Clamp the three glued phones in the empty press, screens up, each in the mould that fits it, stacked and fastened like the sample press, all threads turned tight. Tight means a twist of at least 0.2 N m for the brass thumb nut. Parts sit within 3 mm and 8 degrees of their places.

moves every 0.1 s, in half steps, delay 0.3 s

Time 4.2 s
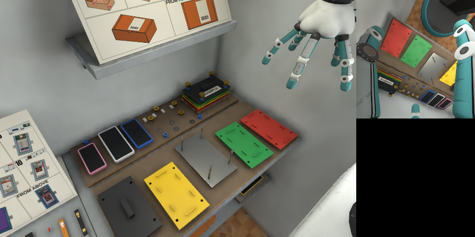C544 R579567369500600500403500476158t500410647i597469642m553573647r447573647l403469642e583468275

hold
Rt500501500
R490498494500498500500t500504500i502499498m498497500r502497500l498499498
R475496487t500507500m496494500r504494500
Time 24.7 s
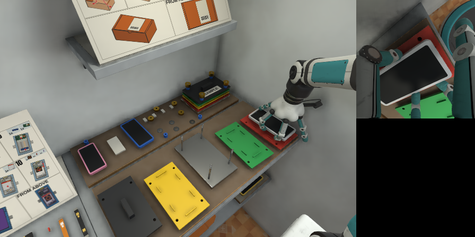C544 R593645390501600509420506440078t500451646i596469642m527537647r473537646l403468642e584535295

R499504497497502501500t500519495m495485496r504485497
R499512497493502500500
R496512500t500517495m496486497r503486497
R494508501498500499500t500513497m497490498r503490498
R496502500t500505499m499496499r501497499
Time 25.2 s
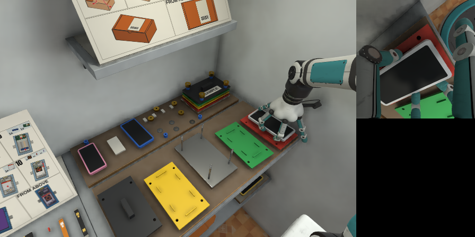C544 R593646390501600507420505440078t500451646i596469642m527537646r473537646l403468642e584535295

Rt500501500m500501500r500501500l499500500
Rt500499500l499500500
Rm501501500r499501500l501500500
Rl501500500
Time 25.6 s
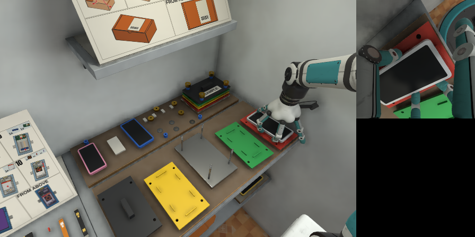C544 R592647390501600505420504440079t500450646i596469642m528537646r473537647l403468642e584536298

Rt500498500m503503500r498502500l504501502
Rt500497500m503503500r498503500l498499499
Rl497499498
Rt500499500m501501500l496499497
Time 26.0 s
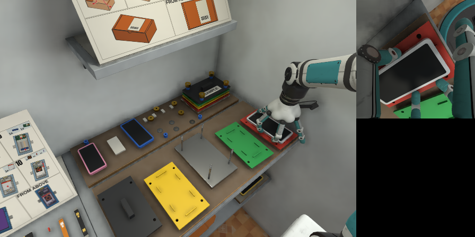C544 R592647390501600505420504440082t500448646i596469642m528539646r472539647l405469643e584536298

Rt500501500
Rt500502500l497499497
Rm501501500
Rl496499496
R498500496l496499496
R496500495l496499496
R496500495t500499500m501502501r499501500l496499495
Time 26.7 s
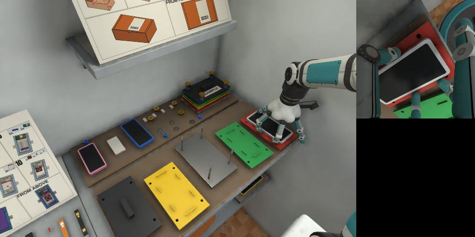C544 R592647390501600505420504440087t500447646i596469642m530541646r471541647l405469643e584536298

R497498498t500496500i508497494m504506501r496505500l493498495
Rt500492500i512496491m507510500r494508500l491497493
Rt500490500i512496491m509514499r493509500l488496491
Rt500489500i510497492m510515499r493510500l489497492
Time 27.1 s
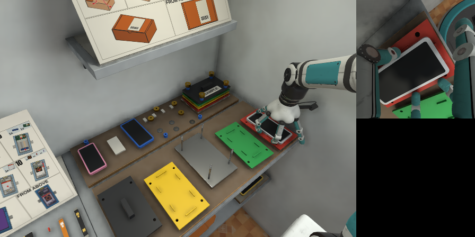C544 R591647389501600505420504440090t500446647i597468642m532543647r470543647l402468641e584536297

Rt500489500r493509500l492497493
Rt500492500i504499496m503504500r494507500
Rt500495500
Rm499499500
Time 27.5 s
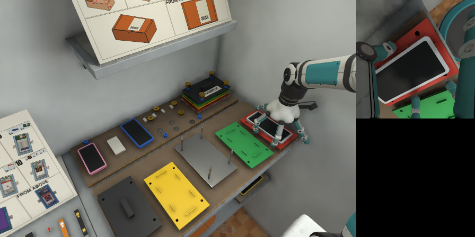C544 R591647389501600505420504440117t500435647i610464632m541557646r462552647l391465632e584536297

Ri503499497l499500499
R501496498
R503488499
R503482502
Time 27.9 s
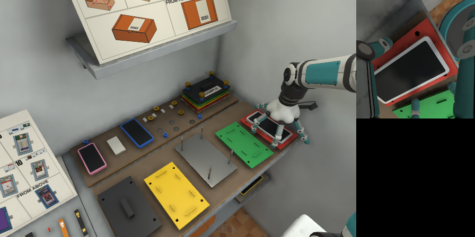C544 R591647389501600505420504440128t500428647i610464632m542559646r458558647l388463629e584536297

R501484506497500501500
R498488508
R495494509496500500500
R493496507496500500500
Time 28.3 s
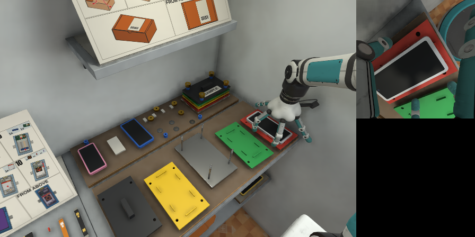C544 R591645390501600505420504440128t500428647i611464631m542559646r458558647l387463629e584535297

R493500507497500501500
R495500509497500501500
R495502509
R495504509
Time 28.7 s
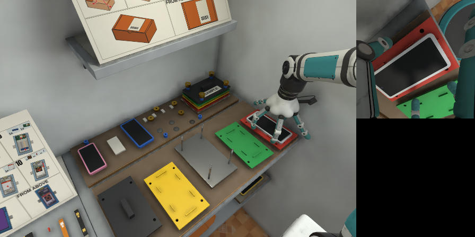C544 R590644392501600502420502440128t500428647i611464631m542559646r458558647l387463629e584536299

R496506507
R498506508
R498506508499500502500
R497506505
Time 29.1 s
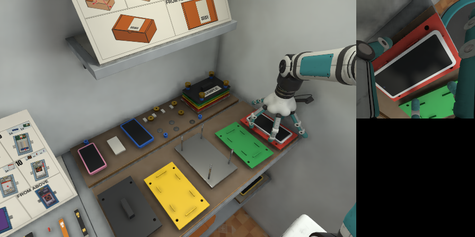C544 R588645394501600501420501440128t500428647i611464631m542559646r458558647l387463629e584537302

R499504502
hold
hold
R501506498
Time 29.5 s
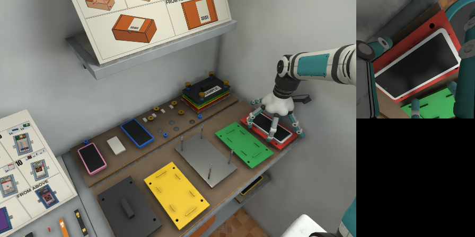C544 R588646395500600500420500440128t500428647i611464631m542559646r458558647l387463629e584538305

R501514498
R499518497
R499514497r500501500
R501508498
R501504498
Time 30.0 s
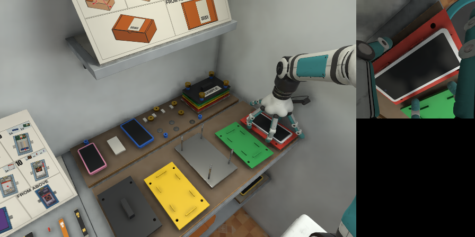C544 R588648395500600500420500440128t500428647i611464631m542559646r458558647l387463629e584538305

hold
R501500498
R501500498
R501502498t500502500i502499498m499498500r500499500
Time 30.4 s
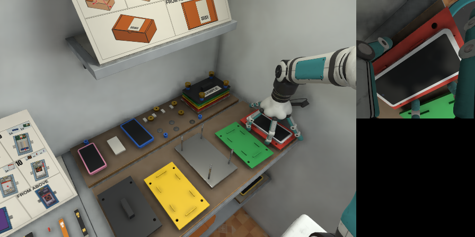C544 R588650395500600500420500440128t500428647i611464631m542559646r458558647l387463629e584538306

Rt500505500m497495500r502496500
hold
Rt500501500m497495500r503497500
Rt500501500m498497501r501499500
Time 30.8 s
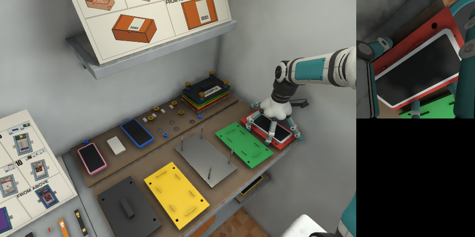C544 R588651395500600500420500440126t500429647i611464631m542558646r458558647l387463629e584538306

Rt500508501i498501502m495493501r504494501l503501503
Rt500515500i495502504m492489500r507490500l505502505
Rt500516500i492503507m492488500r507489500l506502505
Rt500517499i492503506m492486500r507488500l506502505
Ri495502504l506502505
Rl506502505
Ri500499500m493486500r506488500l506502504
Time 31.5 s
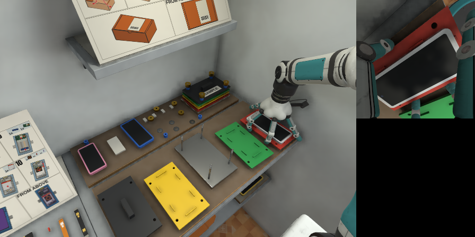C544 R588651395500600500420500440119t500432647i604466637m539555646r461555647l392465634e584538306

Ri500500499l506502504
Rl507502504
R500496500
R498484499i495502503r505487500l507502504
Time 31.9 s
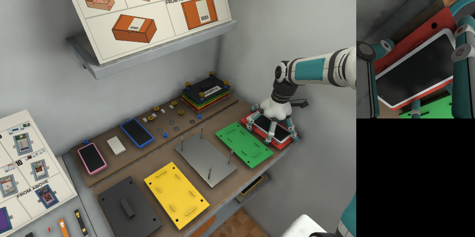C544 R588651395500600500420500440119t500432647i599468640m539555646r461555647l398467638e584538306

R495472497i493502504m494485500
R480458487
R461448479
R445444471i493502504l507502504
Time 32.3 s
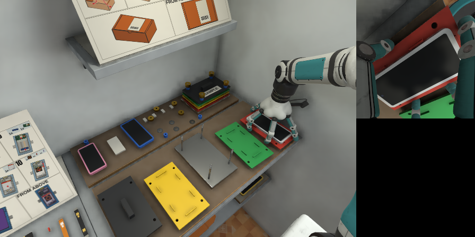C544 R588650395500600500420500440119t500432647i599468640m539555646r461554647l401468640e584538306

R436444467498500499500
R430446464
R427450462498500499500
R427452462
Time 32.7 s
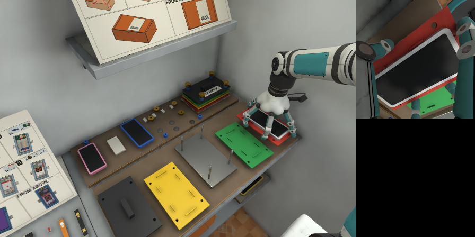C544 R580640391500600500420500440118t500432647i597469641m539554647r461554647l401468640e582536298

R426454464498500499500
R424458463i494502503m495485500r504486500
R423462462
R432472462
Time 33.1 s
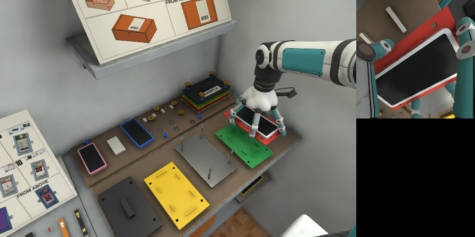C544 R564630384502600499420501440118t500432647i597469641m539554647r461554647l401468640e580534289

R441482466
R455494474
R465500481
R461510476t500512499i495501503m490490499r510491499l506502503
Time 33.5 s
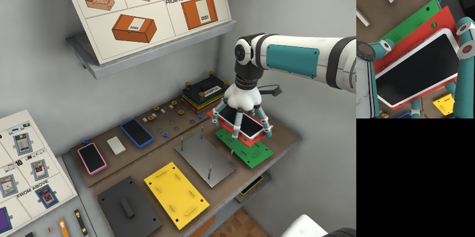C544 R548622376503600499420502440119t500432647i597469641m539554647r461554647l401468640e580533284

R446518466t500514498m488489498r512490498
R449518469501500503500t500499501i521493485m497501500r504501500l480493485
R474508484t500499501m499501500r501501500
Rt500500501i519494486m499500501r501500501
